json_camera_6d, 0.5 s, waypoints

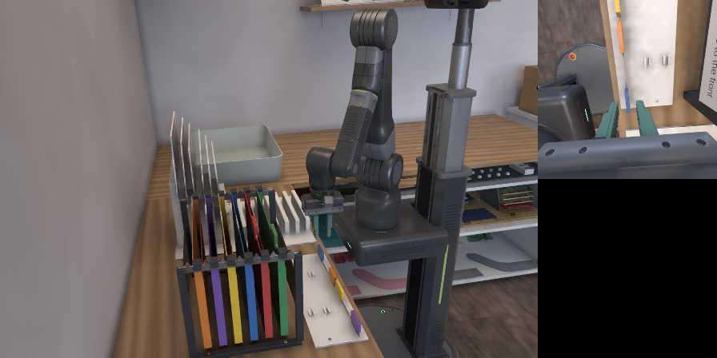R 156 157 1282, 5 91 40, -99 11 -13, 26. Base. Camera 766, -5 -92 -40
{"arm": {"position": [0.156, 0.157, 1.282], "rotation": [0.159, 0.391, -0.907, -0.986, 0.106, -0.127], "gripper": 0.026}, "base": [0.000, 0.000, 0.000]}

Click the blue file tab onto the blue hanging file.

{"arm": {"position": [0.160, 0.216, 1.332], "rotation": [0.159, 0.382, -0.910, -0.986, 0.103, -0.129], "gripper": 0.026}, "base": [0.000, 0.000, 0.000]}
